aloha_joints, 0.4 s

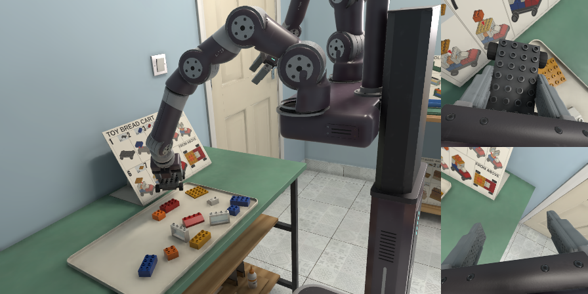R joints 23 2 24 128 116 26 5, 448 -257 383, 67 14 -73, 53 -78 34, 94. L joints 15 53 57 43 -105 -35 -135, 553 196 98, 38 -47 -79, -80 -60 -2, 63. Torso joints 817. Base. Camera -261 983 611, 56 -75 -35, -82 -57 -9
[0.269, 0.923, 0.990, 0.744, -1.839, -0.616, -2.353, 0.67, 0.397, 0.033, 0.427, 2.230, 2.026, 0.445, 0.093, 1.00, 0.817, 0.000, 0.000, 0.000]

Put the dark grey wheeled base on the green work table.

[0.054, 0.921, 1.029, 0.758, -1.904, -0.690, -2.473, 0.56, 0.398, 0.034, 0.427, 2.230, 2.024, 0.447, 0.094, 1.00, 0.817, 0.000, 0.000, 0.000]
